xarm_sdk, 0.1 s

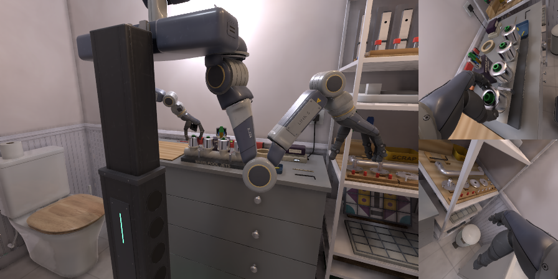R 209 -565 189, 0 1 -100, 50 -87 -1, 96, tips 15 -12 123, 21 106 124, 4 106 125, -13 107 122, -28 104 102. L 418 132 127, 1 -1 -100, -74 68 -1, 53, tips 14 -10 125, 24 -78 126, 6 -77 125, -10 -44 55, -22 -42 50. Base. Camera -524 -485 388, 85 47 -24, 48 -88 -1
right.set_servo_cartesian([209.4, -565.1, 188.6, -179.6, -0.1, 30.1])
right.set_gripper_position(850)
right.move_thumb(15.0, -12.0, 123.1)
right.move_index(21.1, 105.6, 124.2)
right.move_middle(4.0, 106.3, 125.3)
right.move_ring(-12.5, 106.7, 121.6)
right.move_little(-28.1, 104.4, 102.2)
left.set_servo_cartesian([418.3, 131.6, 127.3, -179.4, 0.1, -132.6])
left.set_gripper_position(466)
left.move_thumb(13.6, -9.9, 124.5)
left.move_index(24.0, -77.9, 125.8)
left.move_middle(6.1, -77.2, 125.5)
left.move_ring(-9.8, -43.7, 54.9)
left.move_little(-22.0, -42.1, 50.1)
base.move(0.0, 0.0, 0.0)

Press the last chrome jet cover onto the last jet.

right.set_servo_cartesian([209.1, -565.0, 188.1, -179.6, -0.1, 30.0])
left.set_servo_cartesian([417.8, 131.2, 129.0, -179.8, 0.0, -132.5])
left.set_gripper_position(333)
left.move_thumb(14.6, -16.8, 123.5)
left.move_index(23.9, -74.9, 124.9)
left.move_middle(6.1, -73.2, 124.4)
left.move_ring(-9.9, -42.8, 56.2)
left.move_little(-21.5, -41.9, 50.4)
base.move(0.0, 0.1, 0.0)
